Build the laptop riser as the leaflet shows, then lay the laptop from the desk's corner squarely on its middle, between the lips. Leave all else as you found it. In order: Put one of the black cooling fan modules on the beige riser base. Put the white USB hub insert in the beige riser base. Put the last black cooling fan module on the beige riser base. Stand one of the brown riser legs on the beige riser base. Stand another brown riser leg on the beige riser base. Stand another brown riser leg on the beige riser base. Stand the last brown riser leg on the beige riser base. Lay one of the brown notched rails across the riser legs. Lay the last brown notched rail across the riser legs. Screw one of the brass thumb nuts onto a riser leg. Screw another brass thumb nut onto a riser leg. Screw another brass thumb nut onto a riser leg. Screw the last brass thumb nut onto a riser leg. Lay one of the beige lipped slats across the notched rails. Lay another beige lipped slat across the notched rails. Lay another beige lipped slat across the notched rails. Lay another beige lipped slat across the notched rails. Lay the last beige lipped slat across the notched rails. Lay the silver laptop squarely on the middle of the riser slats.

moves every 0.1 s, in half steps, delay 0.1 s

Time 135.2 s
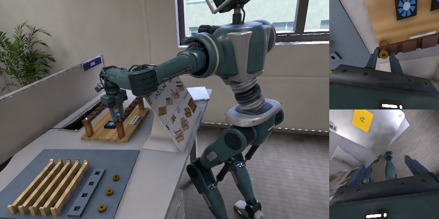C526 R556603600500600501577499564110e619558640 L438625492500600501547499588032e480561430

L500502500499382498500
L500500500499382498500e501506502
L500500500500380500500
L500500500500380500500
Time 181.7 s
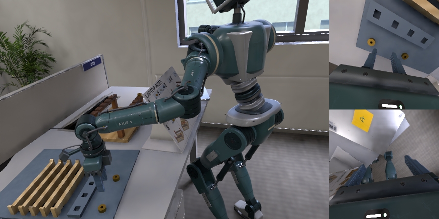C526 R557603600500600501577499564110e619558640 L439637394500600501483499599040e510574415

L496510452498462501500
L496508468498476501500
L498504485500488500500
L500500496
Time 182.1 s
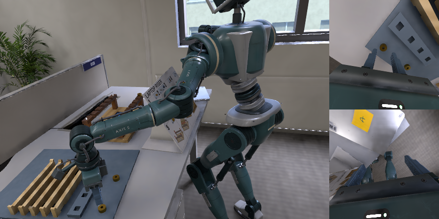C526 R556603600500600501577499564110e619558640 L439638386500600501463499593040e506575417

hold
hold
hold
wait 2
L500514500
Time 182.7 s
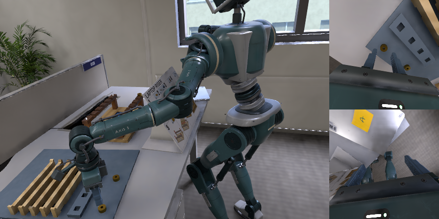C526 R557603600500600501577499564110e619558640 L438638386500600501463499593040e506575417

L501530502498500501500
L501540502
L503544501
L502538499
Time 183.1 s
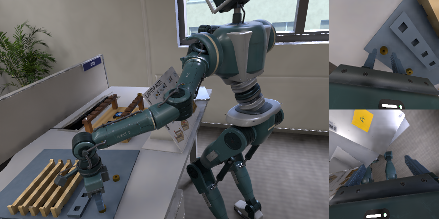C526 R557603600500600501577499564110e619558640 L439646386500600500463500593040e506578418

L500528500500502500475
L500514500
hold
hold
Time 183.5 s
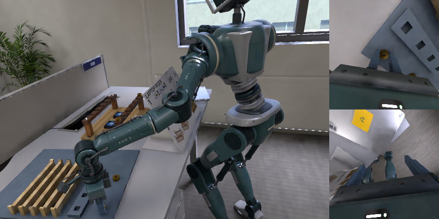C526 R556603600500600501577499564110e619558640 L439650386500600500464500593024e505580418

hold
hold
L500496500
L499480503500498500500
L496460509500496500500
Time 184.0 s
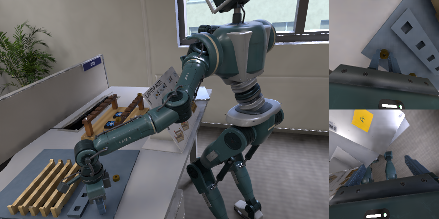C526 R556603600500600501577499564110e619558640 L439649386500600500464500593024e505579418

L487450535500486500500
L477448565499476498500
L466458592499466498500
L459472607500460500500e485506506
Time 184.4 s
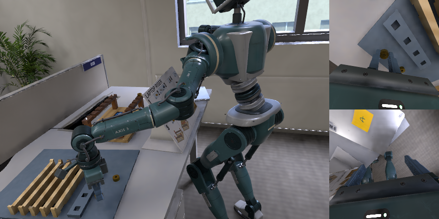C526 R557603600500600501577499564110e619558640 L436640394500600499454501589024e507576417

L456478614502456499500
L455478617502456499500
L456478618500456500500
L457478616500456500500
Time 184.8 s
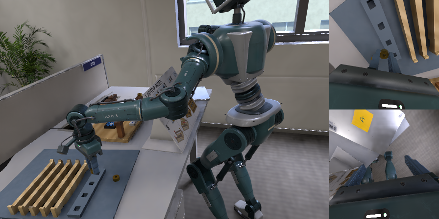C526 R556603600500600501577499564110e619558640 L426634422500600499426501567024e499575420

L457478616503454501500e444494527
L457480616503454501500e442494532
L455480617500456500500
L455478617500456500500
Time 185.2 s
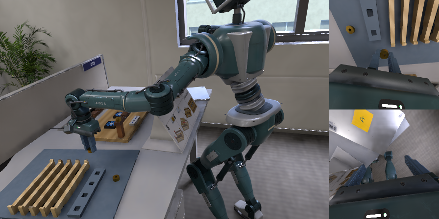C526 R556603600500600501577499564110e619558640 L416629448501600500408501539024e485572427

L457480616501456502500
L457480616501456502500
L457480616500456500500
L457480616500456500500
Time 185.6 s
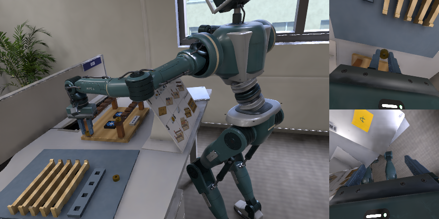C526 R556603600500600501577499564110e619558640 L407625474500600500400500507024e470561440

L461482606501460502500
L466486592503466501500
L475490566503474501500
L485492543501484502500
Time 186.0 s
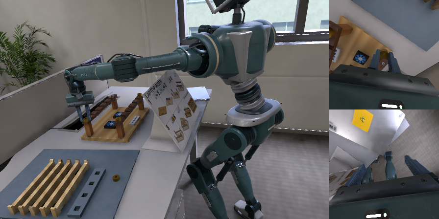C526 R556603600500600501577499564110e619558640 L399622495501600500402501478024e460553457

L491496521501492502500
L497498506
hold
hold
